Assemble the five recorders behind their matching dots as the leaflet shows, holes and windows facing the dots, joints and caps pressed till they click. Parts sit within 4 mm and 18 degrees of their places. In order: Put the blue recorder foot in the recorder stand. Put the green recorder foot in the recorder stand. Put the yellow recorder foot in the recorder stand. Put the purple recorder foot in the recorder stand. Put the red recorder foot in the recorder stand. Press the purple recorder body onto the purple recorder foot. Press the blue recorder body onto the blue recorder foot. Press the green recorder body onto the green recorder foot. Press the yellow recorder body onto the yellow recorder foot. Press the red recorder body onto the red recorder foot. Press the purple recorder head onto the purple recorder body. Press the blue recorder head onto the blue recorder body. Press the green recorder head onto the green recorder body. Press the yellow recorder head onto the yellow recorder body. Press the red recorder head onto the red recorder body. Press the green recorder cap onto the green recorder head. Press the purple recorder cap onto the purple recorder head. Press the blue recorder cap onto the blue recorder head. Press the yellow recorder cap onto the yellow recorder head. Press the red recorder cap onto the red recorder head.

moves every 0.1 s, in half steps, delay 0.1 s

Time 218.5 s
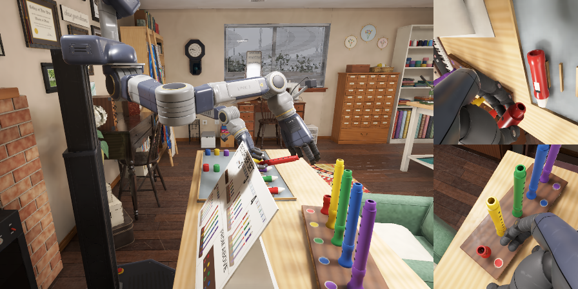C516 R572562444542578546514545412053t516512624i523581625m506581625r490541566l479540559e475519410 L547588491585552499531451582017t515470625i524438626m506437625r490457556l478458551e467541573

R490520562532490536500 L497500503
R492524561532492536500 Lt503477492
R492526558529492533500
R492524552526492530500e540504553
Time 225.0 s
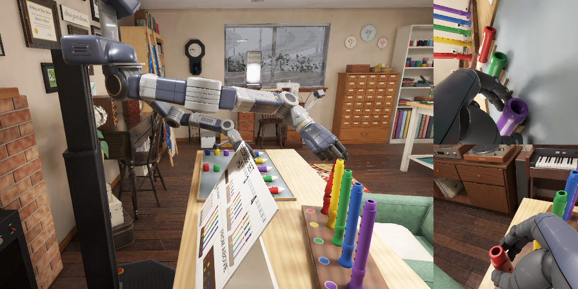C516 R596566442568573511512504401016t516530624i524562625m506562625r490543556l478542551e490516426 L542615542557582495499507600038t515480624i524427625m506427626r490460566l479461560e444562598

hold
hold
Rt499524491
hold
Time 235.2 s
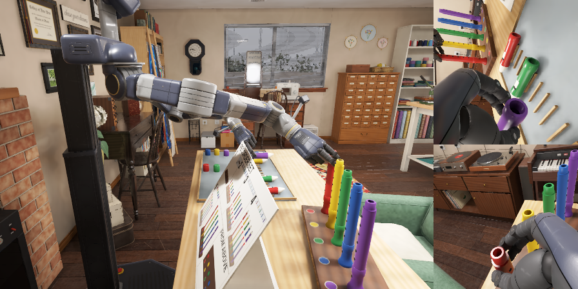C516 R591568443575566511512502401018t515529624i524562625m506564625r490543556l478542551e487517422 L543596538559580497501503600022t515472624i524435625m507435626r490457556l478458551e447556602

R497496500t500497500i500504500m500504500 L511486425532514475500
R493492501t500488499i500512500m500512500r500498504l500498504 L512486420535516472500t501484495e549466459
R482474498t500484500i500516501m500516501r500499504l500499503 L513488418536518471500
R468456498501500501500i500513500m500512500r500498507l501498506 L513490418535518472500t502481494i500507498m499512495
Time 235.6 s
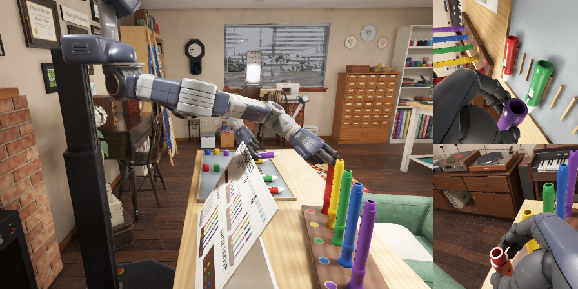C516 R591568443575566511512502401030t515524624i524569625m506570625r490542557l478541551e487517422 L546592523573568507510479597022t515472624i524435625m507435626r490457556l478458551e456550595

R455450502507500507500i500507500m501505500r500500504l501500503e479468473 L510492418535518472500t502480493i499508497m499513494
R449454507514500517500r500500503l500500503e482464476 L510492418535518472500t502479493i499509497
R450476520522500529500r500500502l500500502e488476484 L513492421535518472500
R455500534529498536500r500500502e497494494 L513496424535518472500
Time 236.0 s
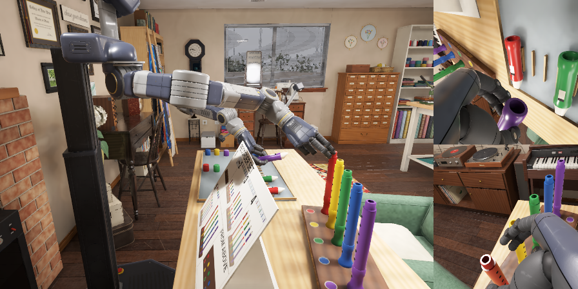C516 R582558443570569514512509401055t515511624i524582625m506582625r490541563l478540557e482510416 L550590504587548511516452586021t516471624i524435625m506435625r490457556l478458551e465543581

R461514543532498539500r500500502e504502504 L513494430530516474500
R464524543533498540500l501500501e511510512 L511496439526512478500
R467526546533498540500r500499501 L508496453517508486500
R468526545532498539500 L504494466510506493500
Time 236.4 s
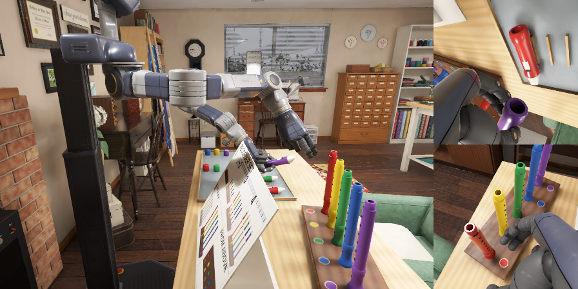C516 R573561452549581533507534406055t515511624i524582625m507582625r490541565l478540558e482510416 L554588488595528510513430570021t516471624i524435625m506435625r490457556l478458551e468538563

R469528546532498539500l500499501 L500496483t500482495i499506499m499511496
R471530545533498537500 Lt500485496i499505499m499509496
R478530541530498535500 L497498503499500499500
R484528535523498530500
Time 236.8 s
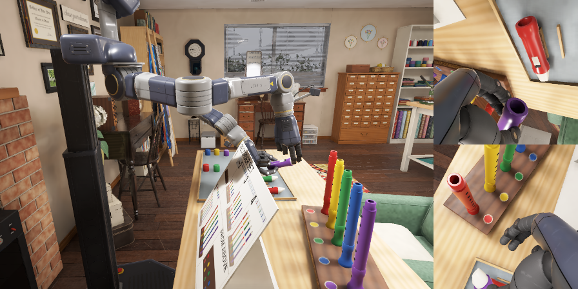C516 R566568463524581554494557418055t515511624i524582625m507582625r490540566l479539560e486515420 L555588483596525509513427567022t516471624i524434625m506435625r490457556l478458551e468537557

R490524527517500520500
R494520523511500512500
R495510513e511500514
hold
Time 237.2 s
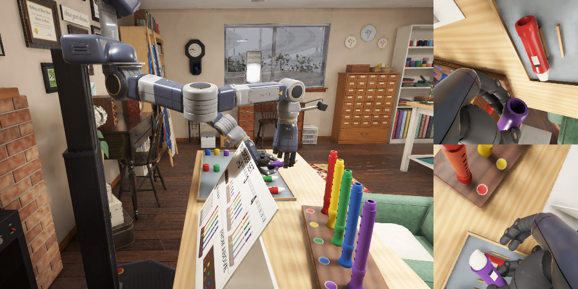C516 R564574469511575565484566427055t515511624i524582625m507582625r490540566l479539560e489520426 L555588483597524509513427567022t516472624i524434625m506435625r490457556l478458551e468537557

R497498500500500500500
hold
hold
hold
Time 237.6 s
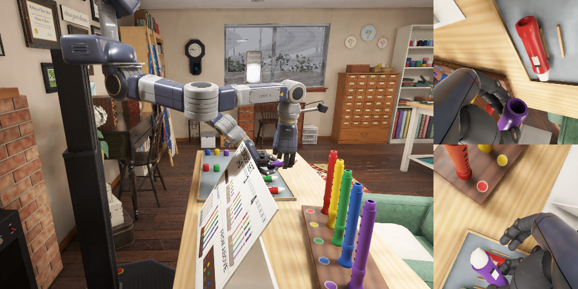C516 R564574470510574566484567427055t515511624i524582625m507582625r490540566l479539560e490519426 L555588483597524509513427567022t516472624i524434625m506435625r490457556l478458551e468537557

L496498501
L494498503
hold
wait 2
R495508513497502497500t500505500i500495500m500495500
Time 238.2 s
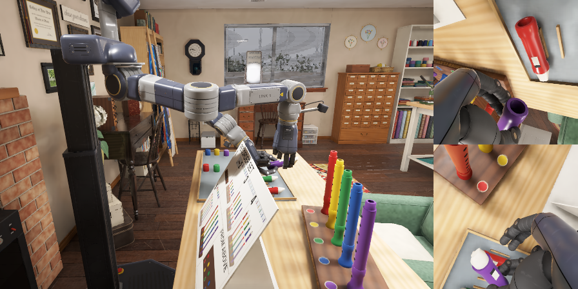C516 R564574470510575566484567427055t515511624i524582625m507582625r490540566l479539560e490519426 L555588483597524509513427567022t516472624i524434625m506435625r490457556l478458551e468537557

R495520524494504494500
R497526528496504493500t500505500i500495500m500495500 Lt499485496m500509497
R499526525t500504500i500495500m500495500
R500520520t500504500i500495500m500495500 L496498501
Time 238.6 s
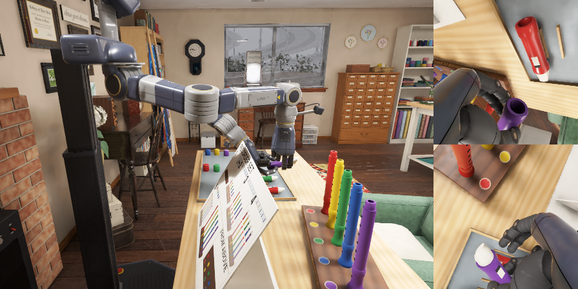C516 R564578474514576564484565426046t515516624i524577625m507577625r490540566l479539560e490521427 L555588483597524509513427567022t515472624i524434625m506435625r490457556l478458551e468537557

R500514514499500499500t500504500i500495500m500495500
R498508510t500504500i500495500m500495500
R497504506t500504500i500495500m500495500
R497500503t500504500i500495500m500495500
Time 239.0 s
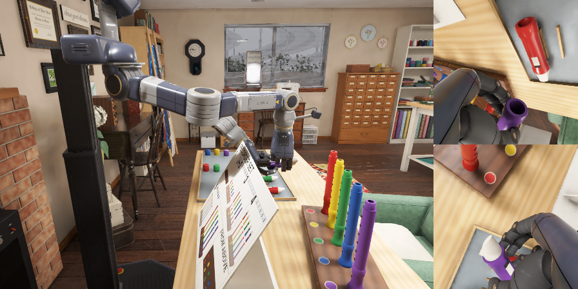C516 R564582477515576563485565426035t515520624i524571625m507570625r490540566l479539560e491523429 L555588483597524509513427567022t515472624i524434625m506435625r490457556l478458551e468537557

R497498503t500505500i500495500m500495500
R497498503t500505500i500495500m500495500
Rt500505500i500501500m500501500
Rt500501500i500498500m500499500
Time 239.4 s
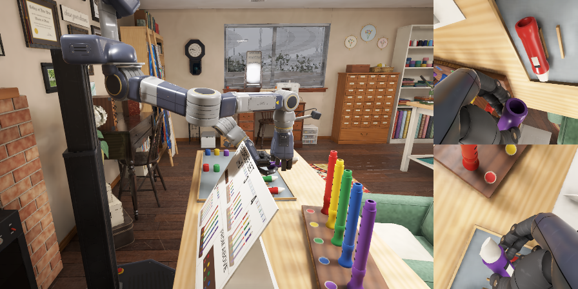C516 R564583477515576563485565425025t515525625i524566626m507565626r490540566l479539560e491524429 L555588484597524509512427567022t515472624i524434625m506435625r490457556l478458551e468537557

Rt500509498i499494498m499495498r500500499l500500499
Rt501517495i498488497m499489496r500500497l501500497 Lt500488497i500504499m500507497
Rt502522493i498487496m499488495 L496498501t500496499i500501500m500502499
Rr500500497l501501497 L494500503t500501500i500499500m500499500
